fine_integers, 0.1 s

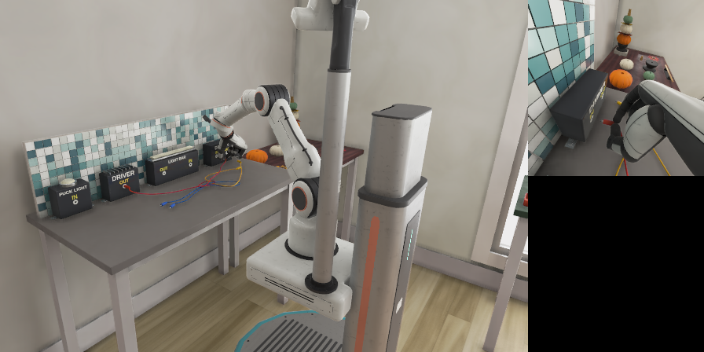R 769 -378 42, 40 -3 -92, -7 -100 0, 0, tips 24 53 155, 26 77 157, 9 63 92, -15 60 82, -31 58 74. Base. Camera -439 947 615, 55 -76 -35, -80 -60 2
76902,-37791,4197,30570,-1061,6416,0,2432,5313,15459,2647,7653,15696,930,6299,9205,-1452,5984,8191,-3075,5845,7430,0,0,0

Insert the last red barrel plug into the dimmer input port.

78192,-37537,4150,30611,-1324,5968,40,2434,5718,15356,2716,7272,15495,930,6331,9319,-1470,6010,8186,-3019,5859,7456,19,4,-2
